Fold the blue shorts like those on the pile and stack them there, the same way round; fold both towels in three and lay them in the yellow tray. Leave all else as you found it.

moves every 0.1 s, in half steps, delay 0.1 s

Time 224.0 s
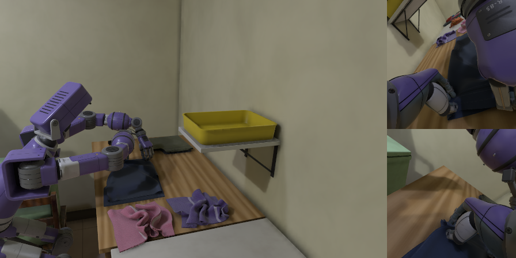C518 R400682638501600500473500596006t515540622i521560625m504561624r487560622e413634542 L431681652501600500430500571013t515467624i521440625m504439625r488437622e345626659

Rt504529485i499481492m500491497 Lt502480493i500510496m500505498
R500508500t504525487i499483493m500492498 Lt503475490i499513495m500507497r500506500
Rt505529484i500480492m501491497r500498499 Li499511496
Rt506533480i500477490m501490496r500497499 Lt504471484i499518492m500508497
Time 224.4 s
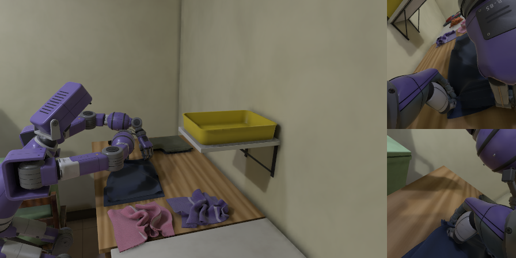C518 R400682638500600500473500596002t515542622i519559624m504559624r487559622e414634542 L431681652500600500430500571000t515458622i520444624m504443623r488445622e345626659

Rt506534479i500476489m501489495 L500508502t505467480i499521490m501509496
Rt506535479r500497500 Lt506466479i499522489m501510496
Rm500488495 Lt505466479i498523489r500501500
Rt505535478 L498510500m500509496
R500506500i497475489r501497499 Li498524489m500510496r500502500
Rt505535478 Lt505465478
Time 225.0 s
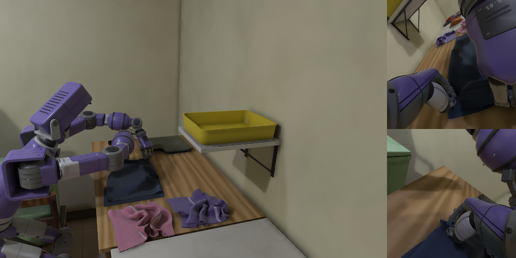C518 R400681638501600500473500596001t516543622i523559625m504559624r487557622e414634542 L431681652500600500430500571000t516456622i521444624m504445623r488447622e345626659

Ri497475488m501488495
Rt506536478i499474488m501488495 Li499525488m501510495r500501500
Rr500497500 Lt506464477
L498508502
R500502500t506537477i499474487m501487494 L499504504r500501500
R500496502 L499498504
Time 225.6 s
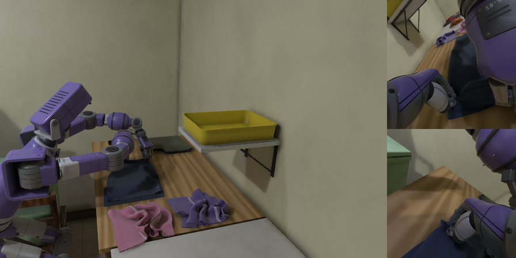C518 R400681638500600500473500596001t515542622i520558625m503558624r487555623e413634542 L431681652500600500430500571000t515457622i521444625m504446623r488449622e345626659

R499488504 L499490506
R499480504 L497480507m501510495
R497474507 L497474507
R497472507 L497472507
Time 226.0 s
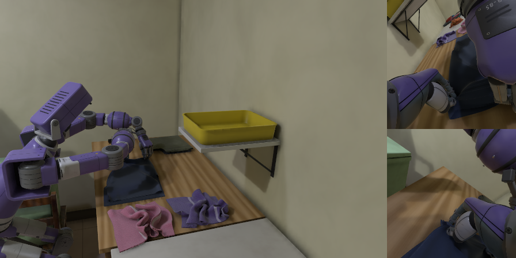C518 R400679639500600499473501596001t516542622i521558625m503558624r487554622e413633542 L431679653500600500430500571000t515456622i521444625m504447623r488449622e344625659

R497470507 L499472506
R497470507 L499472506
R497474507 L499476506i498526487
R499480504 L499480506
